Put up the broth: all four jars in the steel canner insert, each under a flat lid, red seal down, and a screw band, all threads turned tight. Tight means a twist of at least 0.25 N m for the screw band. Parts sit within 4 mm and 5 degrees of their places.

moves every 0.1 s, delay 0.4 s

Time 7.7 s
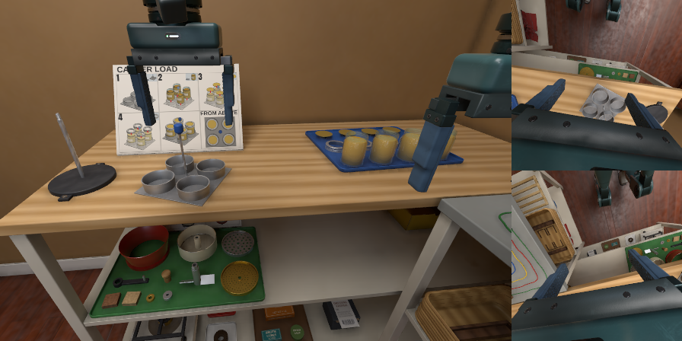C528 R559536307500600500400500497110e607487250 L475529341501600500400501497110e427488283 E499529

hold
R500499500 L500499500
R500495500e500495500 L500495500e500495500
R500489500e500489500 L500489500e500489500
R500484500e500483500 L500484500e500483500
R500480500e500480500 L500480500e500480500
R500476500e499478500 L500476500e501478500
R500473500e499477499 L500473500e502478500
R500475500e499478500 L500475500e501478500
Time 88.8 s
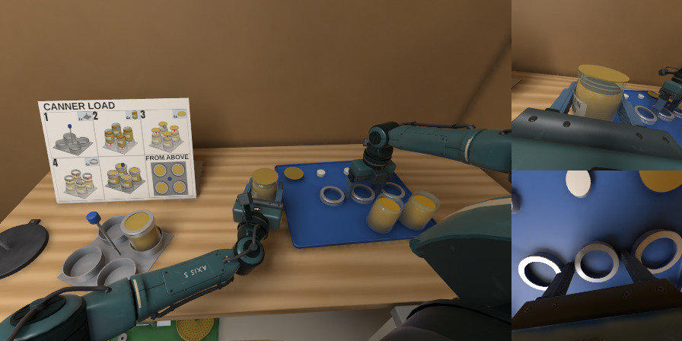C540 R580635382500600500599500515086e603551316 L507609368522500598598500478067e437585272 E473540

R500500500500500500490
R500500500500500500490
hold
hold
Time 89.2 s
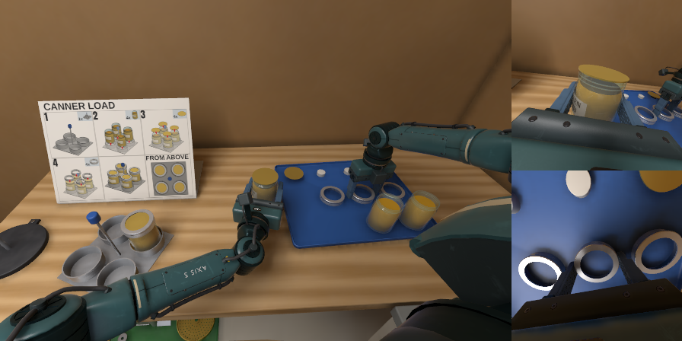C540 R580635382500600500599500515072e603551316 L507609368522500598598500478067e437585272 E473540

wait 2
R500483500500498500500
R497466499500496500500
R484458496500493500500
R470461492499490500500
R459467489499487500500
R454472487499484500500
R452475486500483500500
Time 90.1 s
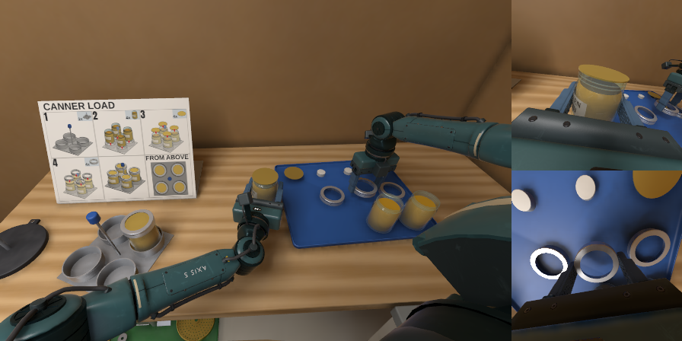C540 R577623381500600500598500521072e605548314 L507609368522500598598500478067e437585272 E473540

R451476485500483500500
R450476485499482501500e487494514
R451476486499482501500e483496516
R451476486499482501500e481498517
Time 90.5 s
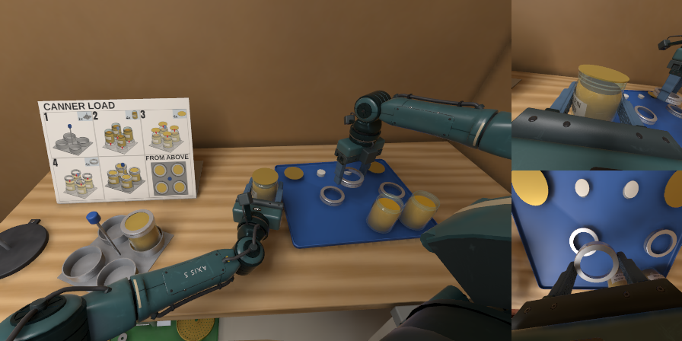C540 R559611375501600500591499542072e604546315 L507609368522500598598500478067e437585272 E473540

R451478485499482500500e477498519
R451477485500483500500e475496519
R451477485500484500500e471495520
R450480485499485501500
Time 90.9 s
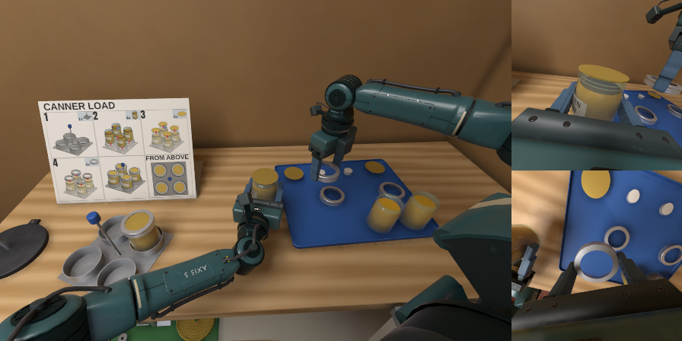C540 R539600369500600500576500565072e598545321 L507609368522500598598500478067e437585272 E473540

R452485486499487501500
R463497489500492501500
R475508492500496500500
R488509496500498500500
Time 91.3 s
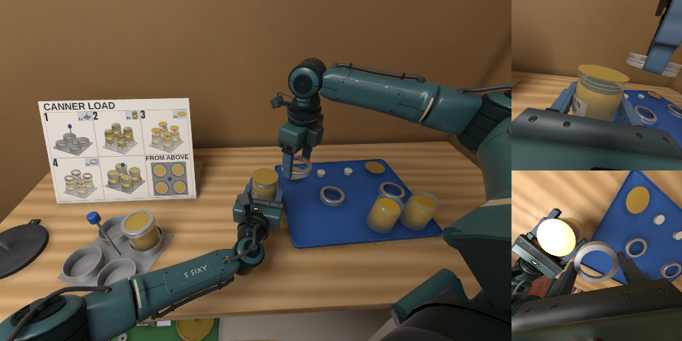C540 R518591362501600500559500581072e586543330 L507609368522500598598500478067e437585272 E473540

hold
R500500500
hold
hold
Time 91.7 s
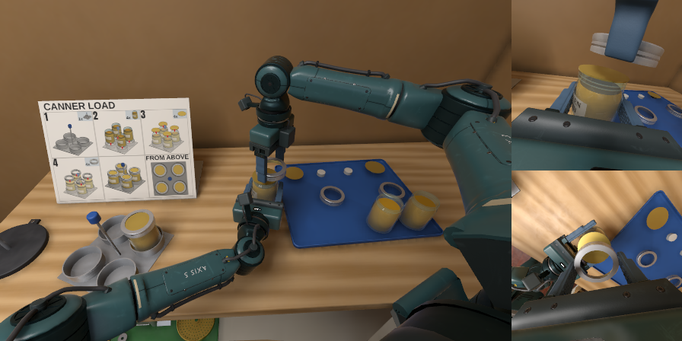C540 R506592359501600500551500586072e577544334 L507609368522500598598500478067e437585272 E473540

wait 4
R497501502502500503500
R495503504504500506500
R496504504504500508500
R498504503504501508500
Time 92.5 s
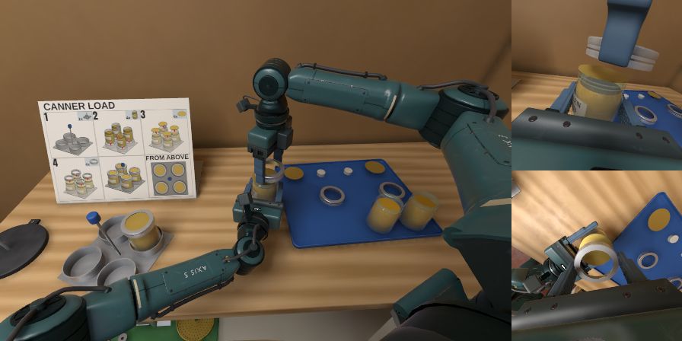C540 R506592359500600500551500586072e577544334 L507609368522500598598500478067e437585272 E473540

R499505502505501508500
R499506501505500508500
R498505501
R498503501
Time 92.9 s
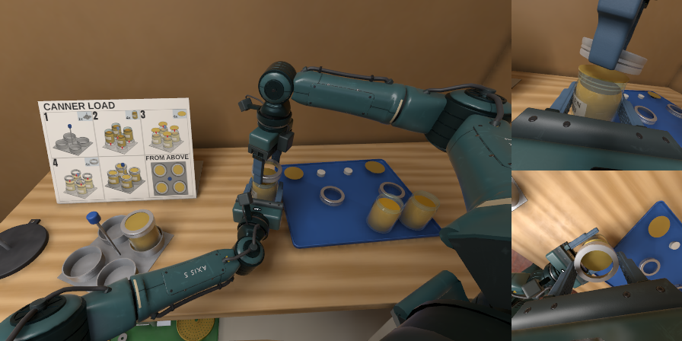C540 R505593360490599505552501586072e581545332 L507609368522500598598500478067e437585272 E473540

R497505501497500494500
R499508500493500488500
R500508499493500488500
R501507499495500491500
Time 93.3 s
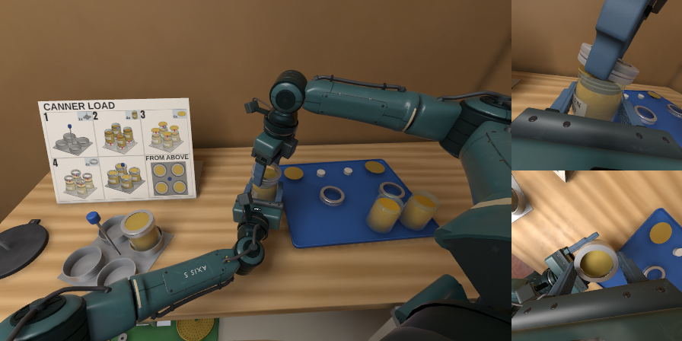C540 R504595361483598509552501586072e584547330 L507609368522500598598500478067e437585272 E473540

hold
R501502500499500498500
hold
R500501500
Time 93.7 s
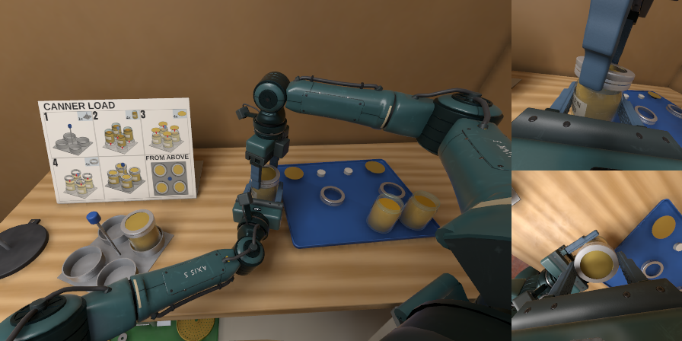C540 R504598361498600501552500586073e576547334 L507609368522500598598500478067e437585272 E473540

R500501500500503500500
R501501500500521500500e501496500
R501501500500541499500
R501501500500551499500
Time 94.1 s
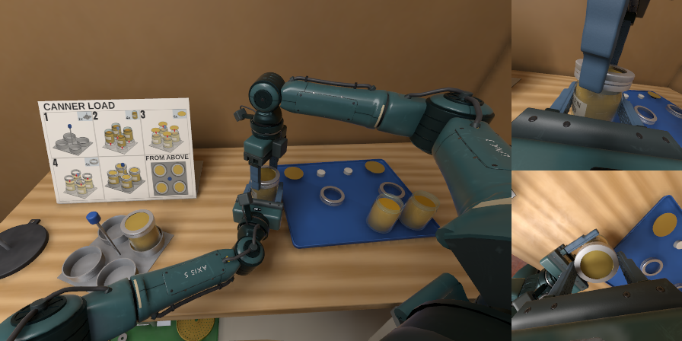C540 R504598361500600500552500586072e575547334 L507609368522500598598499478067e437585272 E473540

R500501500500552499500
R500501500501552499500
R500502500501553500500
R500502500501553500500e500500500
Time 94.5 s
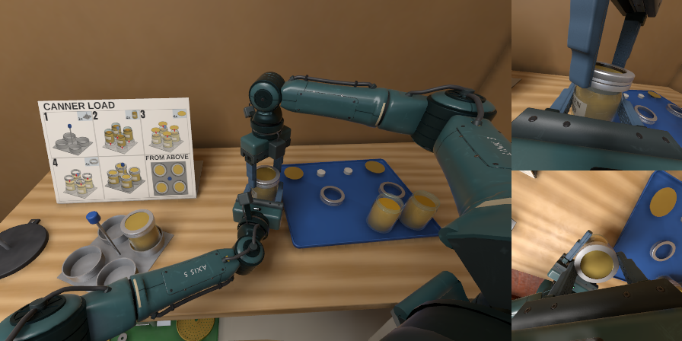C540 R504598361500600500586500551072e575546334 L507609368522500598598500478067e437585272 E473540

R501501500500553500500
R500501500501552500500
R500501500501552500500
R500501500501553500500e503499499
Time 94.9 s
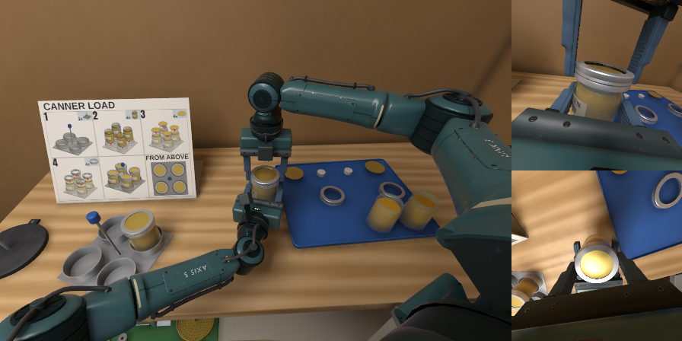C540 R504599361500600500597499478072e575547334 L507609368522500598598501478067e437585272 E473540

R500501500501553500500
R500501500502553500500
R500502500502552500500
R500502501502552500500
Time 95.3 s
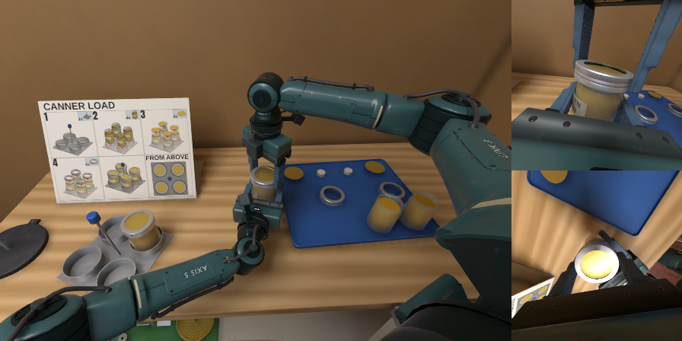C540 R504599360501600499555498416072e574547334 L507609368522499598598501478067e437585272 E473540

R500501501502553500500
R500501501502553499500e503498499
R501501500502552499500
R501501500502552499500
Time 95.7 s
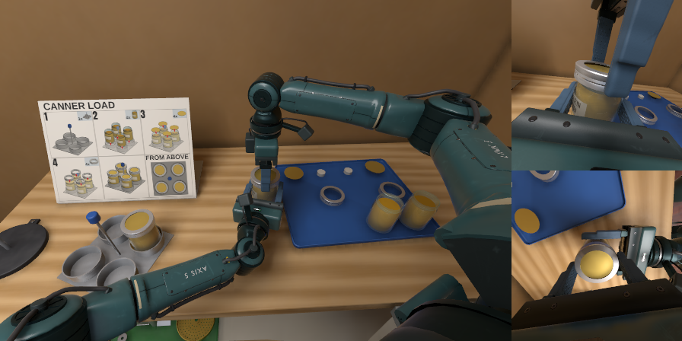C540 R504599360500600498482498402072e575548334 L507609368522499598598500478067e437585272 E473540

R501502500501552499500
R500501500501552498500
R500501500501552498500
R500501500501552499500e500500500
